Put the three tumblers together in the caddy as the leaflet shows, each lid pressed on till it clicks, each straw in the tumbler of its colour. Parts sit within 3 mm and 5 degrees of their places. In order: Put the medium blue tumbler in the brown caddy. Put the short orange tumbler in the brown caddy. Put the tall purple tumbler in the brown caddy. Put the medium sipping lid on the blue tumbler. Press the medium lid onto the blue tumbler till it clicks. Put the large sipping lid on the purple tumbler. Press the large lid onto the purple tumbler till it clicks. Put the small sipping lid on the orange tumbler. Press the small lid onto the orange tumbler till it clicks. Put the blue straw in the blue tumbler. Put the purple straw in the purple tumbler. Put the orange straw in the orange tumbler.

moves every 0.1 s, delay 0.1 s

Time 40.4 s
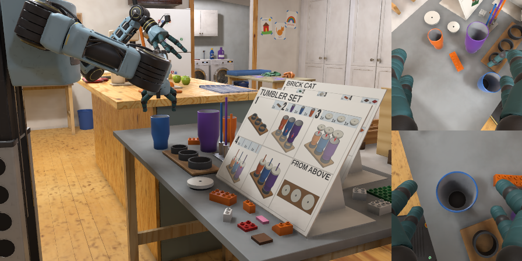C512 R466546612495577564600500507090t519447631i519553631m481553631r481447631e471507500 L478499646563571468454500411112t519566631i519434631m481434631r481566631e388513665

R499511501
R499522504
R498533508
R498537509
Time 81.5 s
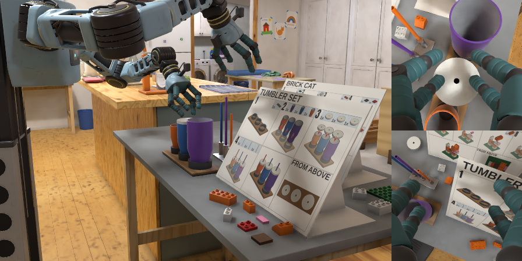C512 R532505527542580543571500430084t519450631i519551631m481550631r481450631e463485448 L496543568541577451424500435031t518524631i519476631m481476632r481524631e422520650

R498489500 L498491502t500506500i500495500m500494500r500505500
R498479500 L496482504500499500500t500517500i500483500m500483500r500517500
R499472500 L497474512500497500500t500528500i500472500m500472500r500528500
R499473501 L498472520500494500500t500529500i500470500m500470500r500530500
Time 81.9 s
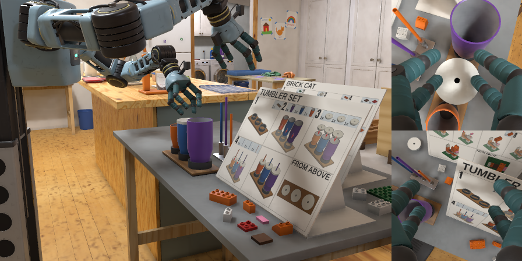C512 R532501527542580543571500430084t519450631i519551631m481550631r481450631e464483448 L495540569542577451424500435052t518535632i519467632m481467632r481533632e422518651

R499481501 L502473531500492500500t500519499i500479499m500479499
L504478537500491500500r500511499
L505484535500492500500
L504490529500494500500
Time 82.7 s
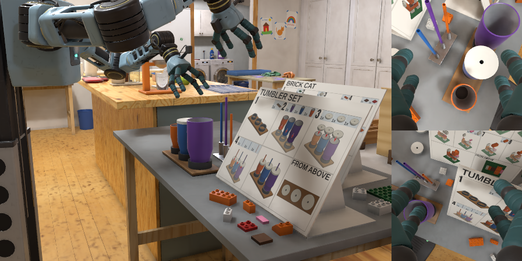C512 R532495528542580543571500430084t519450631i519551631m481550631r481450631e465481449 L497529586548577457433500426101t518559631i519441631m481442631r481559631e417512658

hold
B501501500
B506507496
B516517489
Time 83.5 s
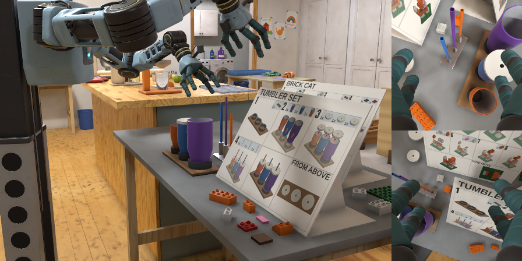C512 R543495535545580540567500425084t519450631i519551631m481550631r481450631e470482462 L512530596545577454429500430101t518559631i519441631m481442631r481559631e436512673

B531533478
B522523485
B510511493
hold
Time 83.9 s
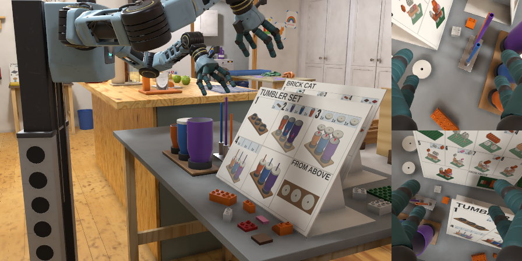C512 R550495540546580538563500422084t519450631i519551631m481550631r481450631e473481468 L522530602543577452425499433101t518559631i519441631m481441631r481559631e449512682

hold
hold
hold
hold
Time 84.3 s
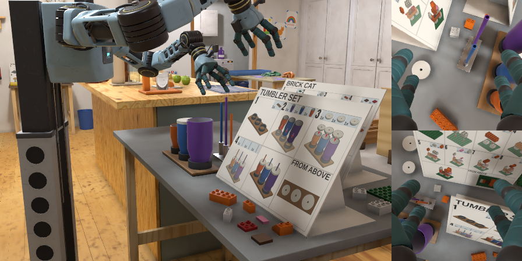C512 R549495538547580538563500422084t519450631i519551631m481550631r481450631e473481469 L520529600543577452425500433101t518559631i519441631m481441631r481559631e449512681

hold
hold
hold
L508500506500498500500
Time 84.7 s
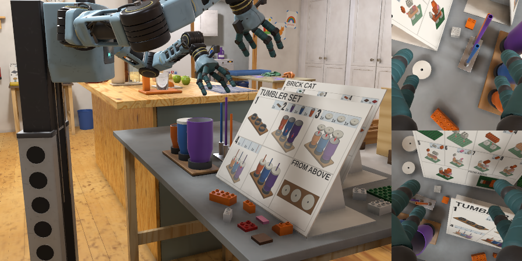C512 R549495539547580538563500422084t519450631i519551631m481550631r481450631e473481469 L521529601543577452425500433101t518559631i519441631m481441631r481559631e449512682

L520501514500495499500
L534504523499490499500
L542507529499486498500
L546513532499482498500
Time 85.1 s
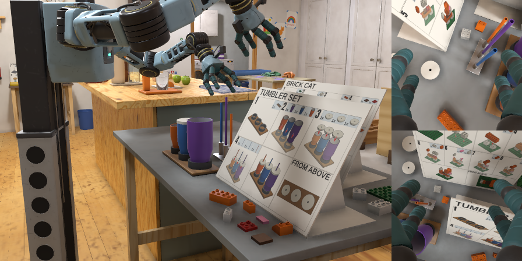C512 R549495539547580538563500422084t519450631i519551631m481550631r481450631e473482469 L531531607548576456432500427101t518559631i519441631m481441631r481559631e450512681

L547517533499480498500
L545523532500478497500
L544527530500478497500
L541533528500477497500
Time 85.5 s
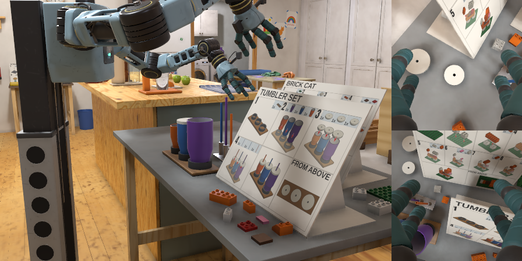C512 R549495539547580538563500422084t519450631i519551631m481550631r481450631e473481469 L548538619558575468452500412101t518559631i519441631m481441631r481559631e453513678

L538537526499477497500
L536542525499477497500
L534546524500478496500
L531550522500479497500
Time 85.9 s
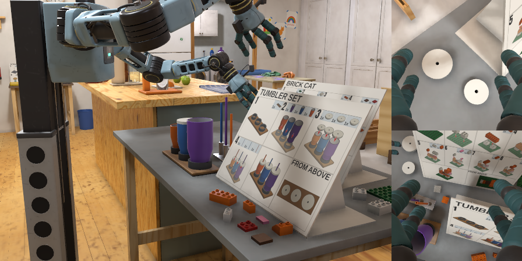C512 R549495539547580538563500422084t519450631i519551631m481550631r481450631e473481469 L562552628567573483476500403101t518559631i519441631m481441631r481559631e456518671

L528550519500482497500
L522543514500486498500
L515534511500490498500
L507520506501494498500
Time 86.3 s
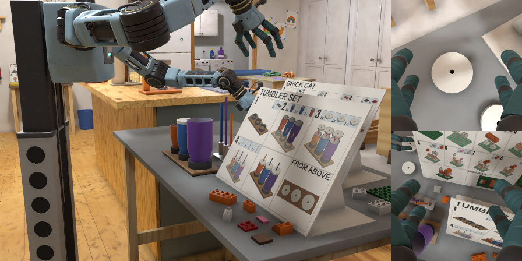C512 R549495539547580538563500422084t519450631i519551631m481550631r481450631e473481469 L571567634570571495494499400101t518559631i519441631m481441631r481559631e460521662

L502509503
hold
hold
hold
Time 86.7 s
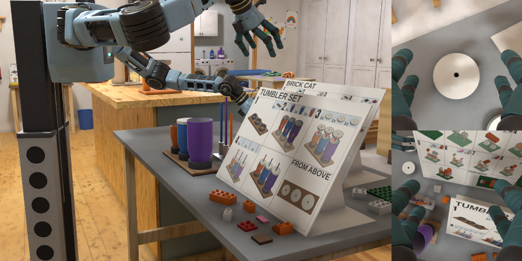C512 R549495539547580538563500422084t519450631i519551631m481550631r481450631e473481469 L571570635571571498497500400101t518559631i519441631m481441631r481559631e460522661

L503512500
L507524500
L509531500
L508528500
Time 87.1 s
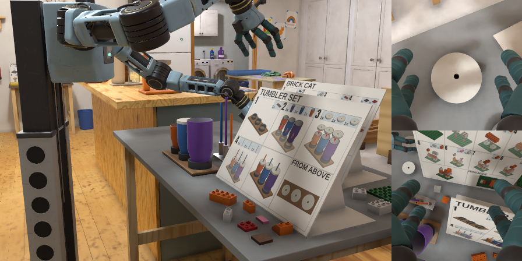C512 R549495539547580538563500422084t519450631i519551631m481550631r481450631e473481469 L574576635571571498496500400101t518559631i519441631m481441631r481559631e462522656

L504519500
L501509500
hold
hold
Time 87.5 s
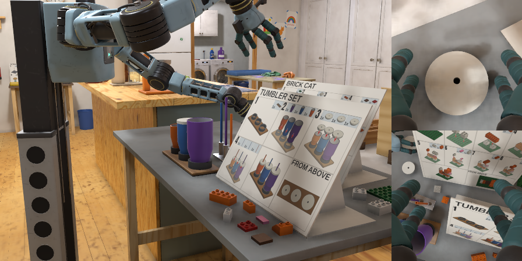C512 R549495539547580538563500422084t519450631i519551631m481550631r481450631e473481469 L575581635571570498496500400101t518559631i519441631m481441631r481559631e464522653

hold
L499500500t500493500i500506500m500505500r500494500
L499501500t500487500i500512500m500511500r500488500
L499501500t500488500i500512500m500511500r500488500
Lt500496501i500506501m500505501r500494501
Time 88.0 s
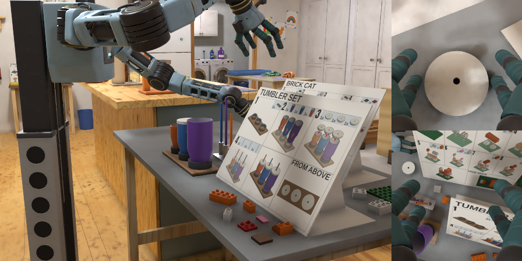C512 R549495539547580538563500422084t519450631i519551631m481550631r481450631e473481469 L575582635571571498497500400081t518548631i519451631m481450631r481550631e464522653

Lt500485500i500523500m500523500r500477500
Lt500496500i500505500m500504500r500495500
Lt500488499i500518499m500520499r500480499
L499498501t500507500i500491499m500501499r500499499
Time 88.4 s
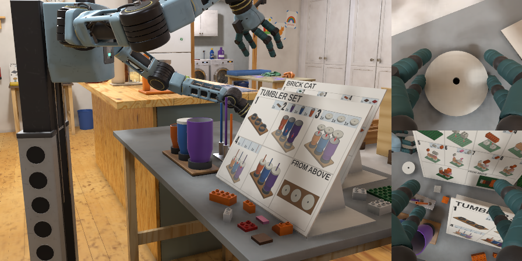C512 R549495539547580538563500422084t519450631i519551631m481550631r481450631e473481469 L575582635571571498497500400059t518539631i519463632m481453632r481546632e464522652

L499492500t500507500m500502499
L498483500499501500500
L494470499499503500500
L489459497500506500500i500498500m500503500e491498523
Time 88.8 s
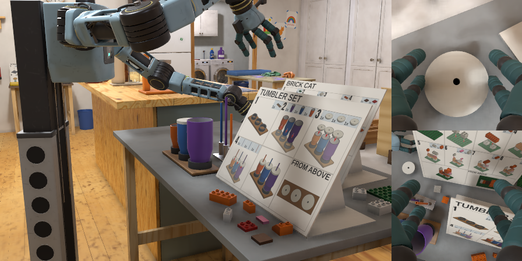C512 R549495539547580538563500422084t519450631i519551631m481550631r481450631e473481469 L575577634571571497496500400074t518545631i519455631m481453631r481548631e463522655

L481450494500510500500m500504500r500497500e486496530
L474445491500513500500r500496500e484494533
L468444489500515500500m500504500
L466444487500516500500m500504500
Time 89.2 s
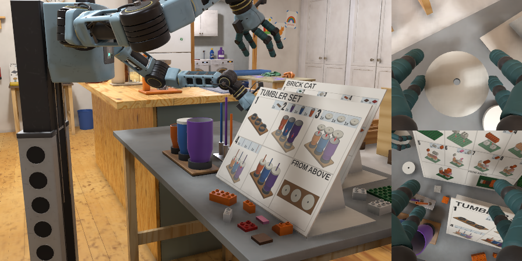C512 R549495539547580538563500422084t519450631i519551631m481550631r481450631e473482469 L567559632570570488483500402075t518546631i519454631m481453631r481547631e457520667

L464446485500517500500r500495500
L463448482500518501500m500505500
L462450479500519501500
L462451477499520501500r500494500
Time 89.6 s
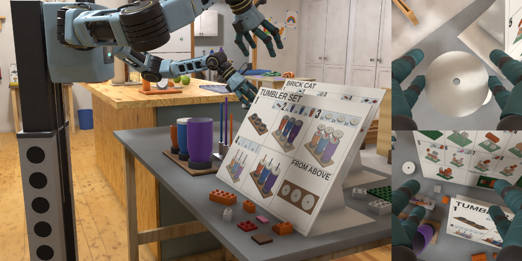C512 R549495539547580538563500422084t519450631i519551631m481550631r481450631e473482469 L555541626566570475463501407075t518546631i519454631m481453631r481547631e452515677

L462454473499520501500
L462458470499520501500
L463463467500520500500m500506501r500494501
L464467464500519500500
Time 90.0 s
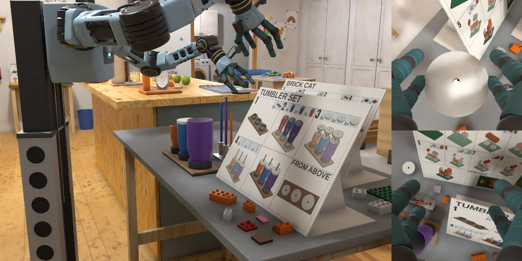C512 R549495539547580538563500422084t519450631i519551631m481550631r481450631e473482469 L542526616559570460443501418075t518546631i519454631m481453631r481547631e451510682

L466473461500519500500r500493501
L467477458499518501500m500507501
L468483455499518501500
L469488451500518501500
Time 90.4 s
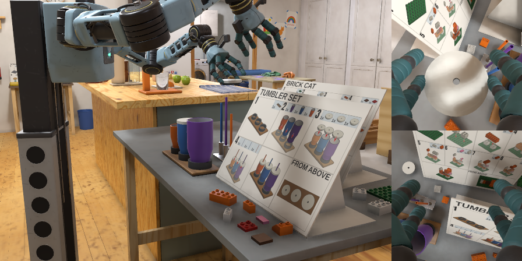C512 R549495539547580538563500422084t519450631i519551631m481550631r481450631e473482469 L530518601549571448427500432075t518546631i519454631m481453631r481547631e454508680

L470493447500518500500m500508500
L470498444500518500500r500492500
L470504443499518500500
L471509444499517500500m500508500
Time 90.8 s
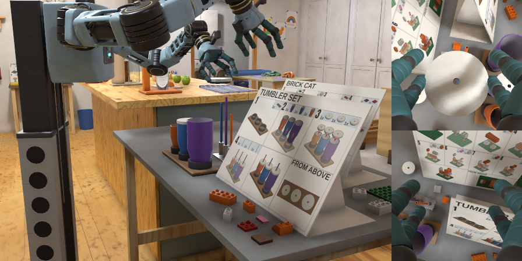C512 R549495539547580538563500422084t519450631i519551631m481550631r481450631e473482469 L520517582537571440414501449075t518546631i519454631m481453631r481547631e460510673

L473515449499515500500e512514472
L477520456500513500500e509515474
L481527465500511500500m500509500
L485531473500510500500r500491500
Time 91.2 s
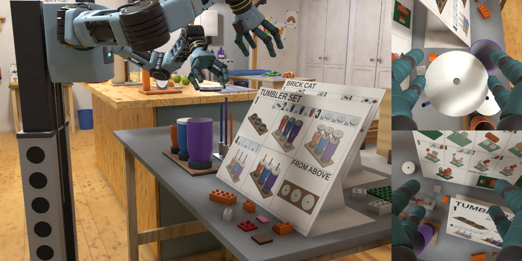C512 R549495539547580538563500422084t519450631i519551631m481550631r481450631e473482469 L512524566526571434407501464075t518546631i519454631m481453631r481547631e464515664

L490533483499508500500
L494530491499506500500
L497521497m500509500
L498510500500502500500r500490500
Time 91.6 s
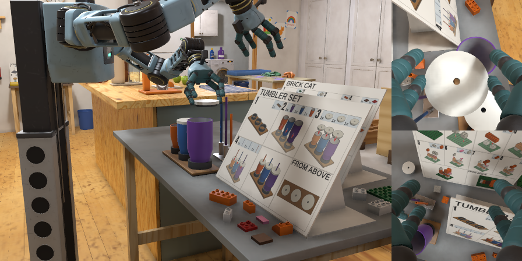C512 R549495539547580538563500422084t519450631i519551631m481550631r481450631e473482469 L510534561521570432404500471075t518546631i519454631m481454631r481547631e462519662

Lm500510500
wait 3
Lr500489500
L499498501
Lm500511500
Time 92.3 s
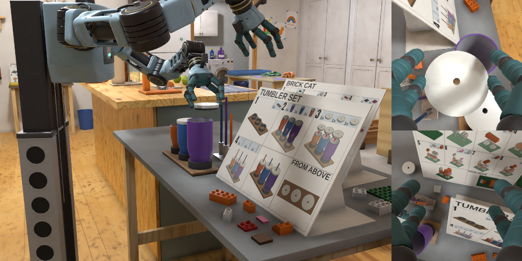C512 R549495539547580538563500422084t519450631i519551631m481550631r481450631e473482469 L509535561520571432404500472075t518546631i519454631m481454631r481546631e462519662

hold
hold
L496501491
L492503480
L488506468r500488501
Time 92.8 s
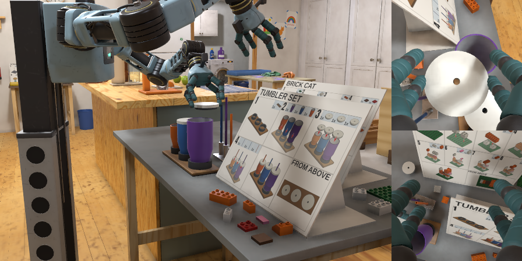C512 R549495539547580538563500422084t519450631i519551631m481550631r481450631e473482469 L509535559520571432404500472075t518546631i519454631m481454631r481546631e463519660

L487508463m500512500
L488511467
L491513476r500488500
L494512488
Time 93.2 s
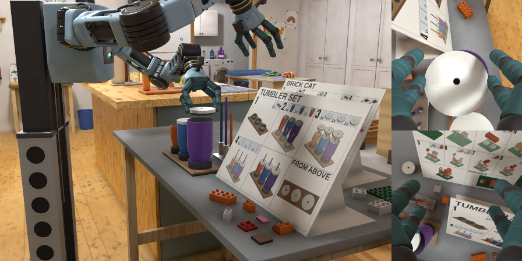C512 R549495538547580538563500422084t519450631i519551631m481550631r481450631e474482469 L505539547520571432404500472075t518546631i519454631m481454631r481546631e465522652

L497510496
L498508500
L499507501r500487500
Lm500513500
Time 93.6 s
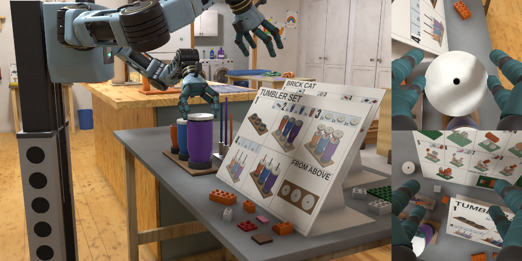C512 R549495539547580538563500422084t519450631i519551631m481550631r481450631e474482469 L505542545520571432404500472075t518546631i519454631m481454631r481546631e464523651

Lr500487499
hold
L499500501
hold
Lt500506500i500494500m500507501r500493501
Lt500510500i500490500m500501502r500499502
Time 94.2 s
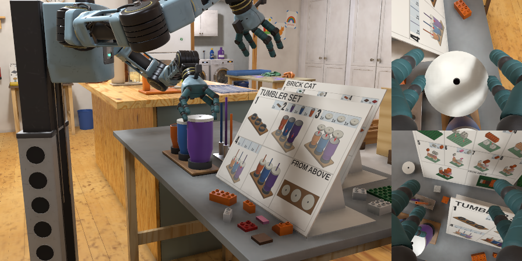C512 R549495539547580538563500422084t519450631i519551631m481550631r481450631e474482469 L505543545520571432404500472076t518546631i519454631m481454631r481546631e464523651

Lm500499502r500501502
Lm500498502r500502502
Lm500497501r500503501
Lm500494499r500505500
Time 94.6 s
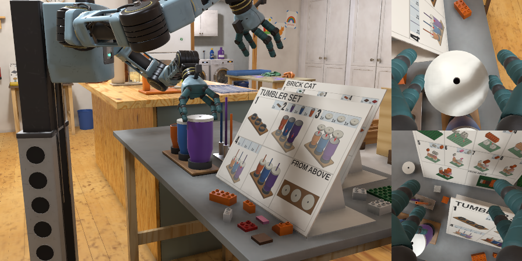C512 R549495539547580538563500422084t519450631i519551631m481550631r481450631e474482469 L505543545520571432404500472094t518555631i519445631m481451633r481549633e464523651

Lt500501500m500494499r500506499
Lm500495498r500505498
L499498501
L499494501m500498499r500502499
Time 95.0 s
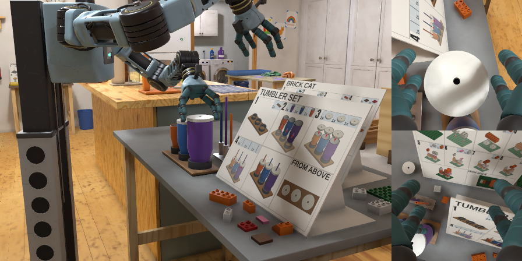C512 R549495539547580538563500422084t519450631i519551631m481550631r481450631e473482469 L505543545520571432404500472095t518556631i519445631m481445632r481555631e464523651

L499488501
L499483501
L499481500
L499486500
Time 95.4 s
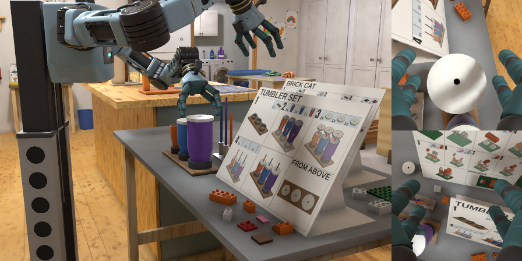C512 R549495539547580538563500422084t519450631i519551631m481550631r481450631e473482469 L505538545520571432404500472095t518556631i519445631m481444631r481556631e466521651

hold
hold
hold
hold
Lt500489500i500511500m500512500r500488500
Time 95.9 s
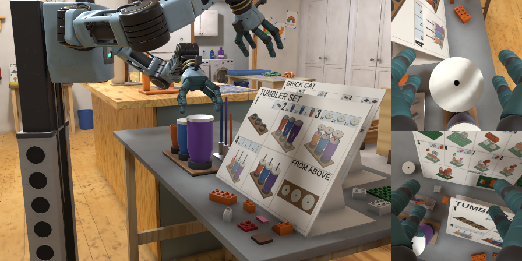C512 R549495539547580538563500422084t519450631i519551631m481550631r481450631e473482469 L505537545520571432404500472095t518556631i519445631m481444631r481556631e466521650

hold
L498499502t500489500i500511500m500511500r500489500
Lt500489500i500511500m500511500r500489500
Lt500489500i500511500m500512500r500488500
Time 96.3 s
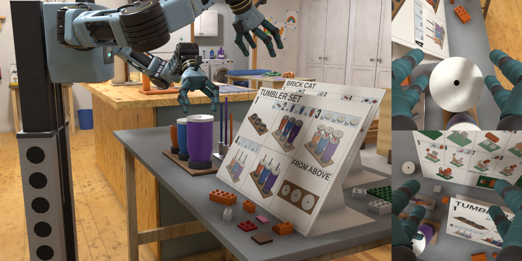C512 R549495539547580538563500422084t519450631i519551631m481550631r481450631e473482469 L504537545520571432404500472069t518542631i519457631m481457631r481543631e466521651

Lt500489500i500511500m500512500r500489500
Lt500497500i500503500m500502500r500498500
Lt500491498i500514498m500513498r500486498
Lt500495500i500505500m500505500r500495500
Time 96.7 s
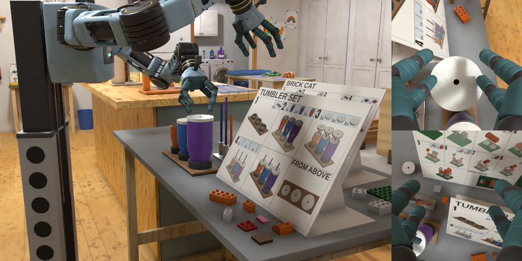C512 R549495539547580538563500422084t519450631i519551631m481550631r481450631e473482469 L504536545520571432404500472049t518532631i519467631m481467631r481533631e466521651

Lt500497500i500504500m500504500r500496500
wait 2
L499500500
hold
L499501501
L499501501
L499503501
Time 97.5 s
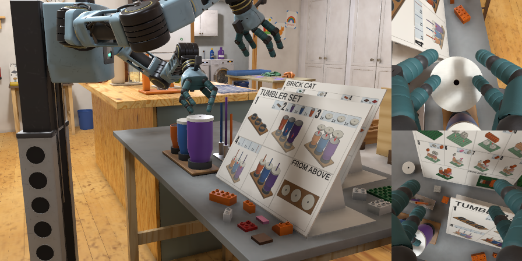C512 R549495539547580538563500422084t519450631i519551631m481550631r481450631e473482469 L504537545520571432404500472042t518529631i519471631m481471631r481529631e466521651

L499503501e497504498
L499505501
L499506501
L499508501
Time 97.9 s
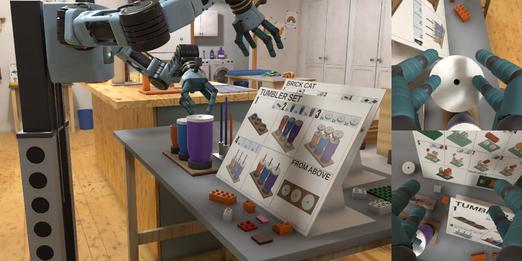C512 R549495539547580538563500422084t519450631i519551631m481550631r481450631e473482469 L505539545520571432404500472042t518529631i519471631m481471631r481529631e465522650

L499509501
L499509501
L499511501
L499511501r500501500
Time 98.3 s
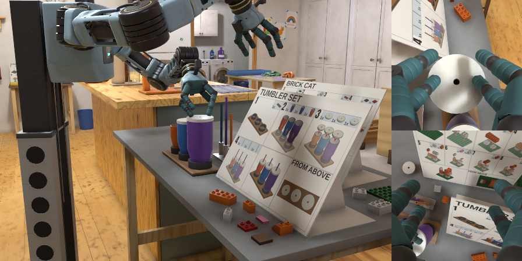C512 R549495539547580538563500422084t519450631i519551631m481550631r481450631e473481469 L504540545520570431404501472042t518529631i519471631m481471631r481528631e464523651

L500511501
L500508501
L500504501
L500498501r500502501
L500491501
